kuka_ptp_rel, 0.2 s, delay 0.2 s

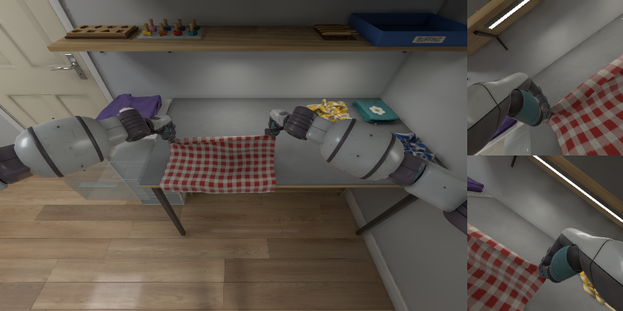R joints 68 48 -64 107 22 -61 59, 774 -174 947, 25 2 -97, 97 7 25, 0, tips 21 49 154, 30 60 154, 11 62 155. L joints 77 58 -78 102 33 -47 58, 773 288 915, 17 -2 -98, -98 8 -17, 0, tips 25 -57 151, 30 -75 153, 6 -64 154. Torso joints 523. Base. Head 0 49. Camera 161 0 1494, 66 0 -75, 0 -100 0

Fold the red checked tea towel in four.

R: PTP_REL {A1 -2.25, A2 1.57, A3 0.14, A4 3.60, A5 -4.01, A6 -0.28, A7 2.67}
L: PTP_REL {A1 -0.79, A2 1.09, A3 0.02, A4 1.82, A5 -1.01, A6 -0.30, A7 1.10}
